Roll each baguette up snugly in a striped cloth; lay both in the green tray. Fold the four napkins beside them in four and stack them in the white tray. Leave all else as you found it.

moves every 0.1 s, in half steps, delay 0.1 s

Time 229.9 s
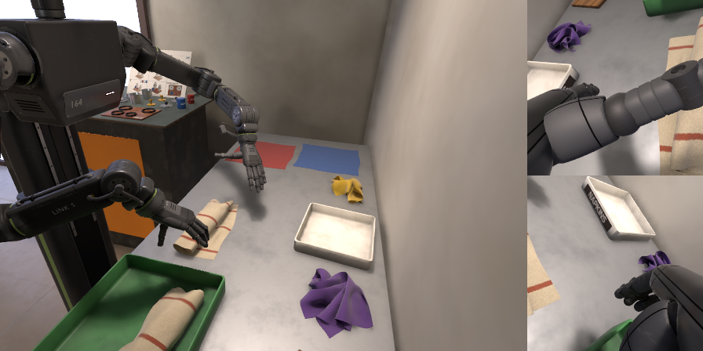C528 R456615381500600500598500521081t512489603i518588605m503590605r490591602l477587586e363588358 L486617462475597507452481586081t601503536i522381583m504371585r486380584l468398574e446557541

R494488431501478498500 Lt501498492
R495490453501484498500 Ll500499498
R497494470 Ll500500499
R497496485500496500500 Ll500501501
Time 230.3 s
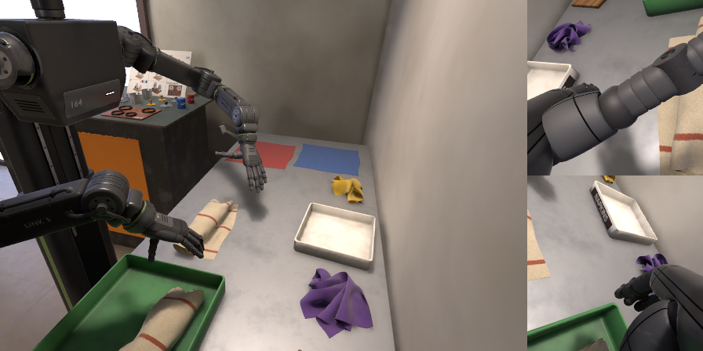C528 R455614370501600500594499533081t512489603i518588605m503590605r490591602l477587586e361580348 L485617462475597507452481586081t602500527i522381583m504371585r486380584l468396570e446557541

Lt500500499
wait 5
R498500503
hold
hold
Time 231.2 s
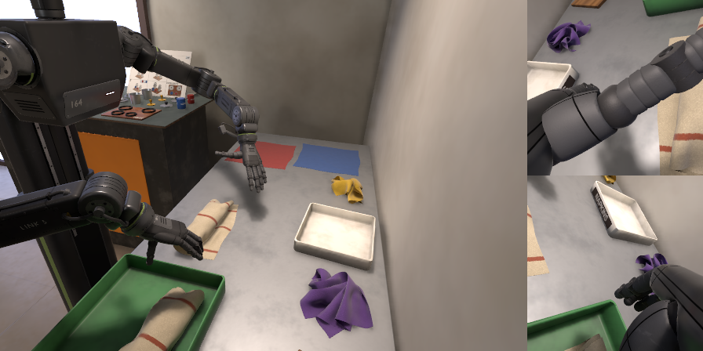C528 R455613368501600500594499534081t512489603i518588605m503590605r490591602l477587586e361579346 L485617462475597507452481586081t602499526i522381583m504371585r486380584l468397572e446557541

hold
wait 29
L492500498499498497500
L486504496499494495500
L472508493494488490500
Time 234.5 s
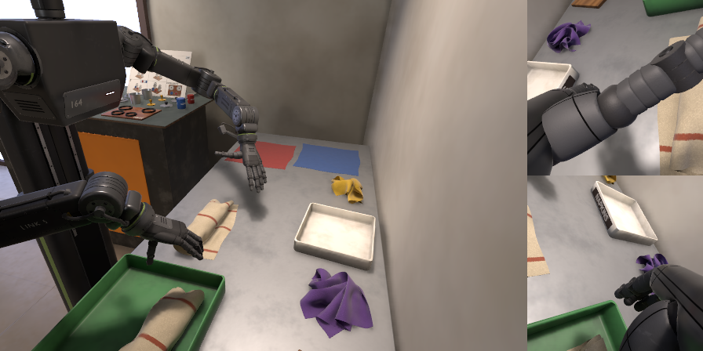C528 R455614368501600500594499534081t512489603i518588605m503590605r490591602l477587586e361579347 L485617462475597507452481585081t602499526i522381583m504371585r486380584l468397572e446557541

L460510488493482484500
L447514483491478481500
L438516480490474478500e466522522
L432518478489472475500
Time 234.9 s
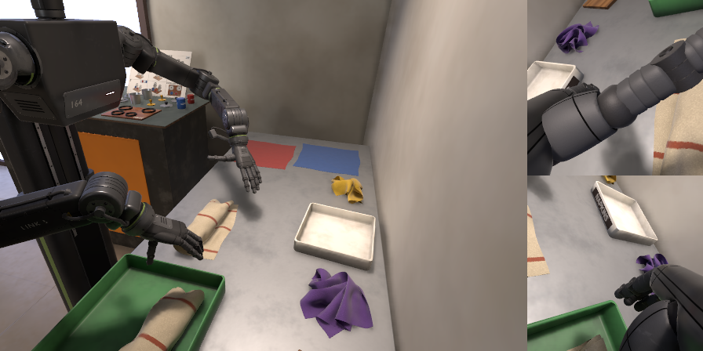C528 R455614368501600500594499534081t512489603i518588605m503590605r490591602l477587586e361579346 L480619460482598502443488581081t602499526i522381584m504371585r486380584l468397572e442559544

L429518474487470474500
L429518474487470474500
L429518474487470474500
L431518475487470474500
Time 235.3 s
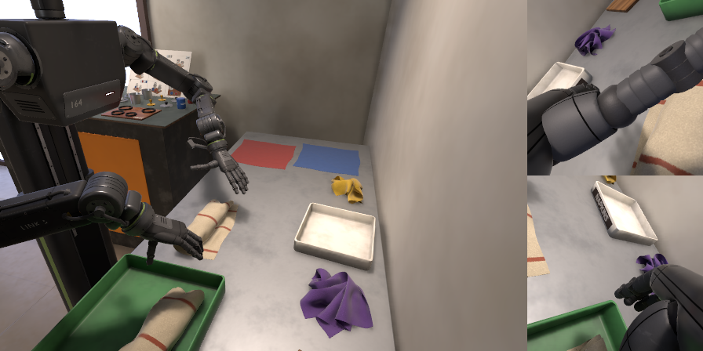C528 R455614368500600500594499534081t512489603i518588605m503590605r490591602l477587586e361579346 L469622455497600494429502571081t602499526i522381584m504371585r486380584l468397572e435566546

L432518474488470472500
L435520473488470472500
L441524470488470472500
L449528465489472475500e430564457
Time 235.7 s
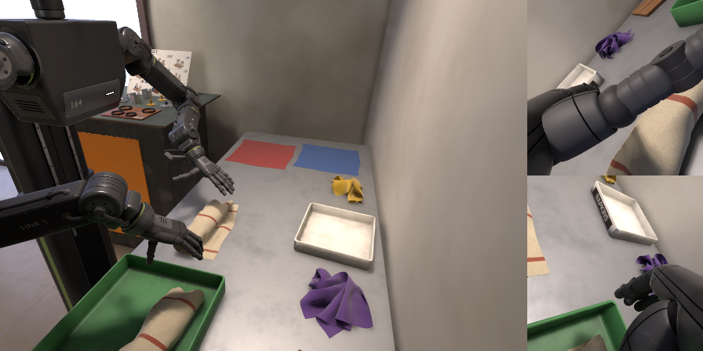C528 R455614368501600500594499534081t512489603i518588605m503590605r490591602l477587586e361579346 L459626451513598489420517557081t602499526i522381584m504371585r486380584l468397572e423577544

L455534462491474476500
L463538457491476476500
L469542454491476476500
L473544452491478476500
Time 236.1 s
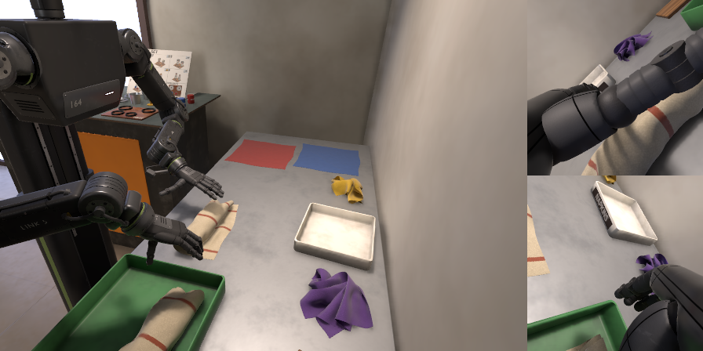C528 R455614368501600500594499534081t512489603i518588605m503590605r490591602l477587586e361579347 L452631445529595486415532542081t602499526i522381584m504371585r486380584l468397572e411588536

L473544452491478476500
L475544455492480479500
L478542462492482482500
L484538472495488485500
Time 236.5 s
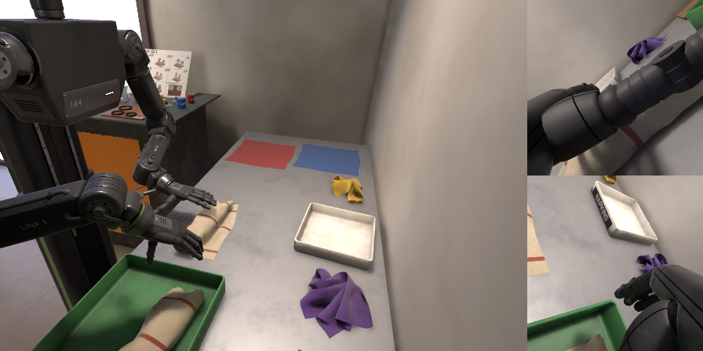C528 R455614368501600500594499534081t512489603i518588605m503590605r490591602l477587586e361579347 L448638436543589486416545529081t602499526i522381584m504371585r486380584l468397572e402595524

L489532480496492491500
L493526491
L495522497
L497514501e506500494
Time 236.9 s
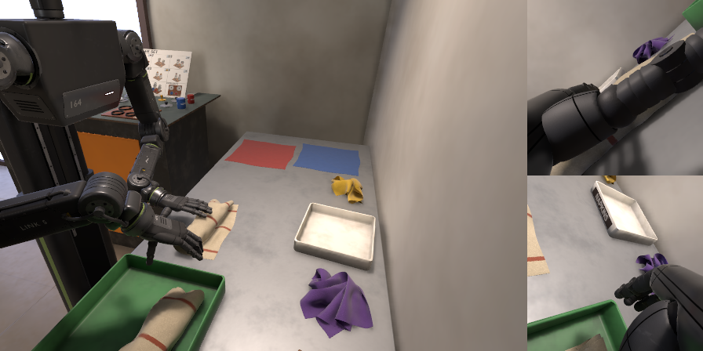C528 R455614368501600500594499534081t512489603i518588605m503590605r490591602l477587586e361579347 L446644432550586487417551522081t602499526i522381584m504371585r486380584l468397572e398598517

L497510501500500500500
L499506502
hold
hold
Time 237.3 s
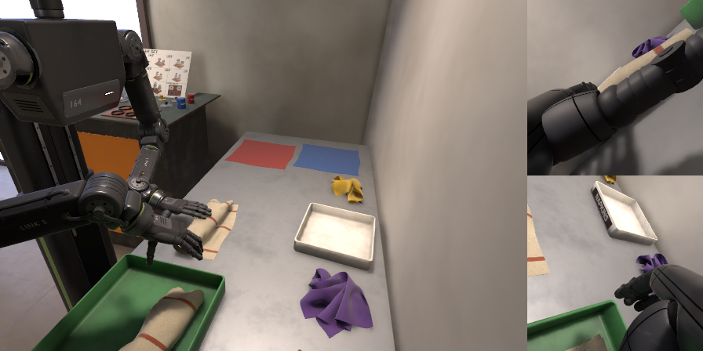C528 R455614368501600500594499534081t512489603i518588605m503590605r490591602l477587586e361579347 L446646432550585486418552522081t602499526i522379581m504371585r485378582l468397572e398598516

hold
L504502500
L512502500501500503500
L518504497
L521504496501500505500
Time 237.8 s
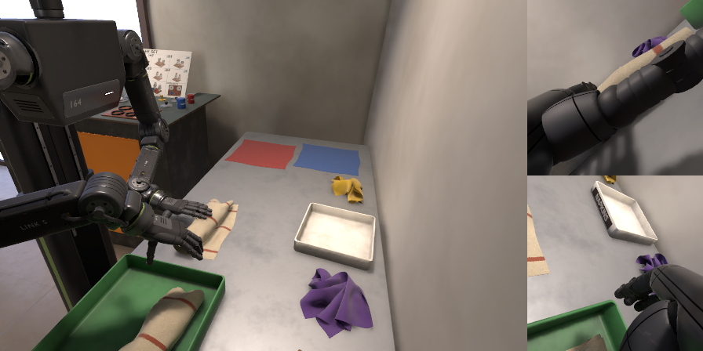C528 R455614368501600500594499534081t512489603i518588605m503590605r490591602l477587586e361579347 L447646432550585486418552522081t602499526i522379581m504371585r485378581l468397572e399598515

L524504495
L524502495501500505500
L525502496501500505500i500504504
L524502498502500508500
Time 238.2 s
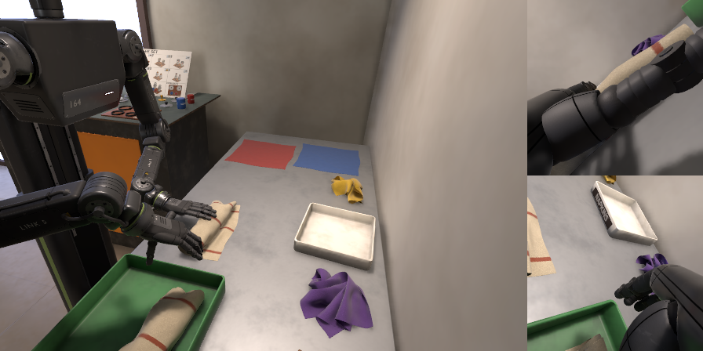C528 R455614368501600500594499534081t512489603i518588605m503590605r490591602l477587586e361579347 L450646431549586487417551522081t602499526i522378580m504371585r486378581l468397572e401598514

L525504496i500505506
L523504497502500508500i500504505
L523504497i499505506
L520504498502500508500i500504504
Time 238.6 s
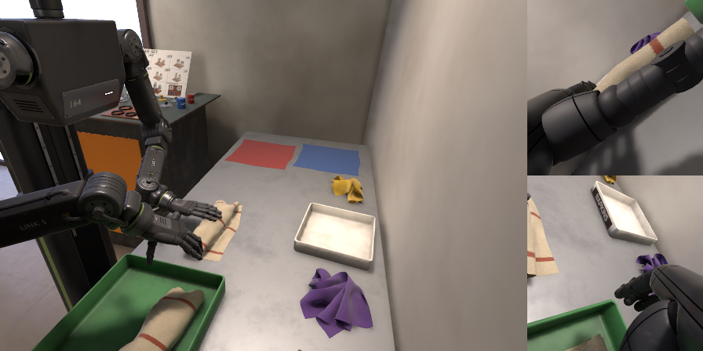C528 R455614368501600500594499534081t512489603i518588605m503590605r490591602l477587586e361579347 L454646430548587487416549522081t602499526i522378580m504371585r486377581l468396571e403598513

L514506499
Li500503504
L503506502
hold
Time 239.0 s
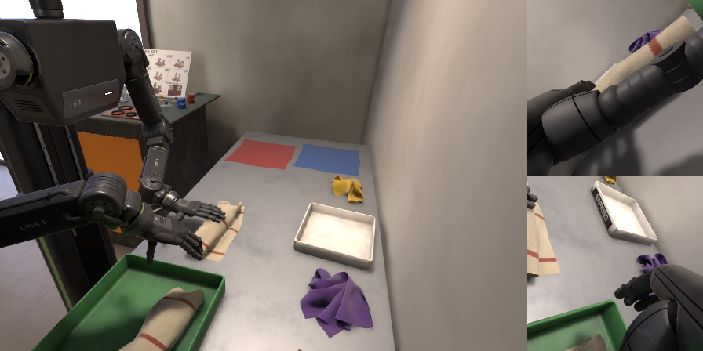C528 R455614368501600500594499534081t512489603i518588605m503590605r490591602l477587586e361579347 L456646429546588488415548523081t602499526i523378579m504371585r486377580l468396570e404598512

Li500503504
Li500502503
Li500502502
hold
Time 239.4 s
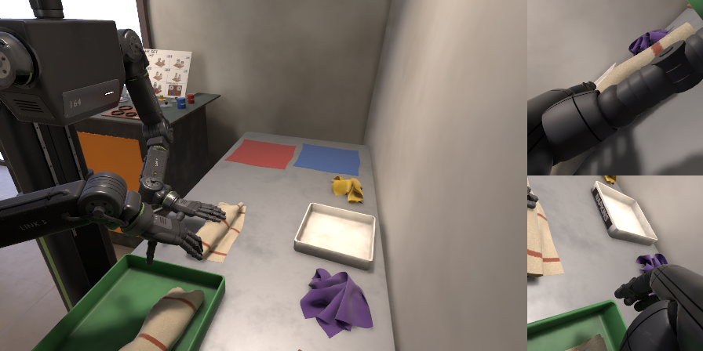C528 R455614368501600500594499534081t512489603i518588605m503590605r490591602l477587586e361579347 L456646429546588488415548523081t602499526i523377579m504371585r486377580l468397571e404598512

L506506501i500501502
L512506500501500505500i500501501
L517506498502500508500i500501502
L523504497i500503504r500505505
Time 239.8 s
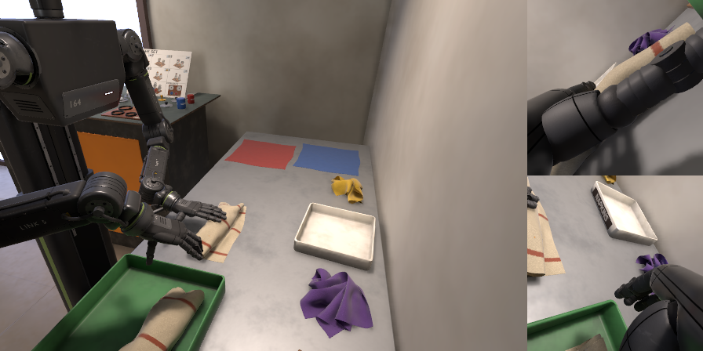C528 R455614368501600500594499534081t512489603i518588605m503590605r490591602l477587586e361579347 L457646429546588488415548523081t602499526i523377579m504370585r486377580l468397571e404598512

L524504495501500510500i499504505r500505506
L525504496501502510500i500503504
L525506496503502511500r500505506e525496494
L527508497503500511500r500508508
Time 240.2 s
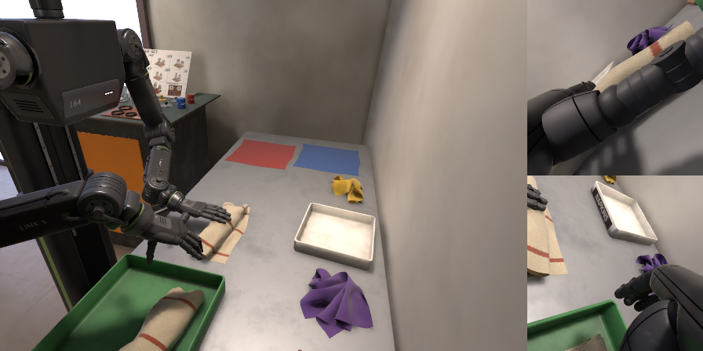C528 R455613368501600500594499534081t512489603i518588605m503590605r490591602l477587586e361579347 L460646428544589488414545523081t602499526i522377579m504371585r486377580l467396571e406598511

L527508497503500511500i500502503r500506507
L527510497502500513500r500507507
L525510496502500513500r499508508
L523510497502500513500r499507508
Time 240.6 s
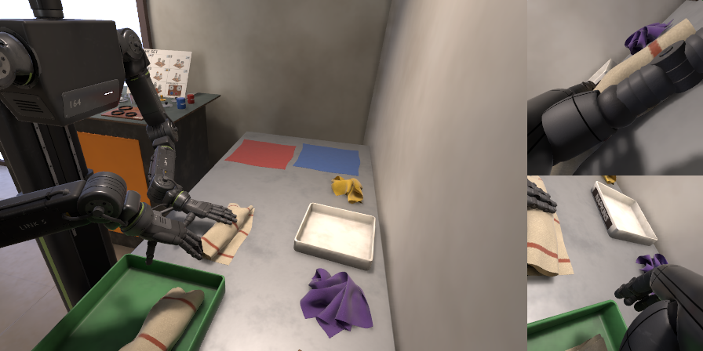C528 R455613368501600500594499534081t512489603i518588605m503590605r490591602l477587586e361579347 L464645427541591489413542524081t602499526i523376578m504370585r486377580l467395570e409597509

L514510499r499508508
L508512502
hold
Lr500507507
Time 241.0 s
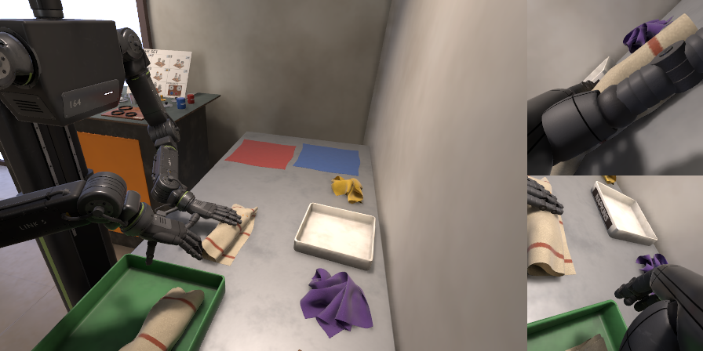C528 R455613368501600500594499534081t512489603i518588605m503590605r490591602l477587586e361579347 L467645426539591490412540524081t602499526i522376577m503370585r485377580l467395569e411597508

Lr501505506
Lr501504505
hold
Lr500505506
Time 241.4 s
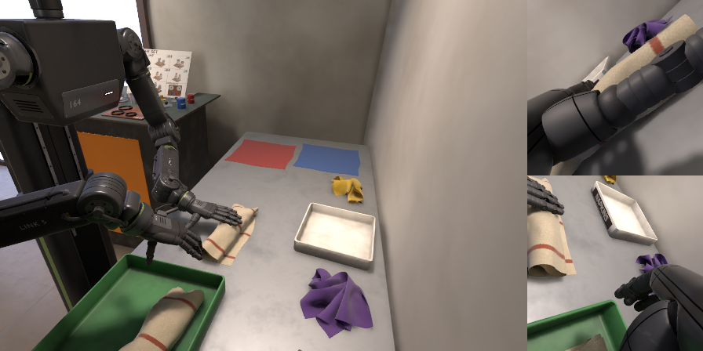C528 R455613368501600500594499534081t512489603i518588605m503590605r490591602l477587586e361579347 L467645426539592490412540524081t602499526i523376577m504370584r485377580l468394569e411597508

L505510503
L511508502501500510500
L517508498502500513500r500506507
L523506497502500513500r500505506
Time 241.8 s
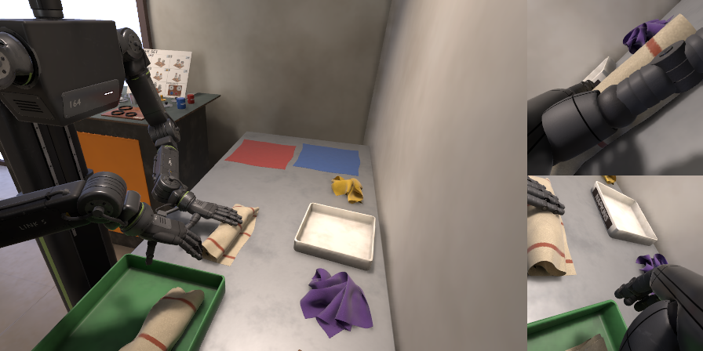C528 R455613368501600500594499534081t512489603i518588605m503590605r490591602l477587586e361579347 L468646426538592490411540524081t602499526i522376577m504370584r485377580l468395569e412597508

L524508495502500513500r500504505
L524510495502500513500r501503504
L523510497503500515500r501502502
L524512498503500515500r500501501
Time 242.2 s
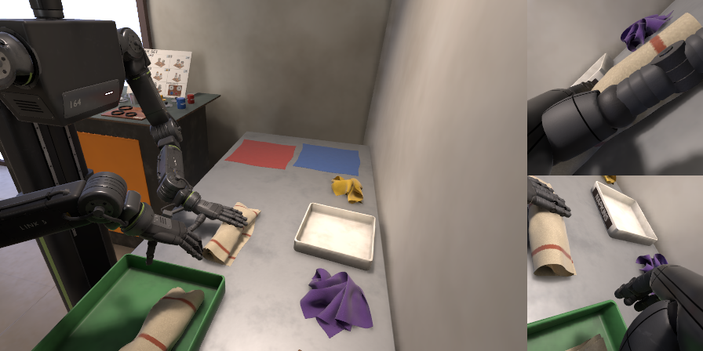C528 R455613368501600500594499534081t512489603i518588605m503590605r490591602l477587586e361579347 L472645425535593491410536524081t602499526i522376578m504371585r485377580l468394568e414596506

L523512497502500513500i500503504r500500499
L523516497502500513500
L517516498502500513500
L520510498501500510500
